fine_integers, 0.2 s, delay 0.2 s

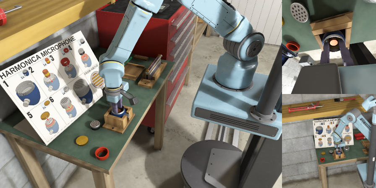R 451 328 75, 0 0 -100, -1 -100 0, 24. Base. Camera 90 904 667, 32 -72 -61, -92 -40 -1
45111,32768,7544,31405,-106,-59,2399,0,0,0

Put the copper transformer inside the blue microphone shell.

45123,32712,7810,31395,-115,-56,2385,2,-26,-1
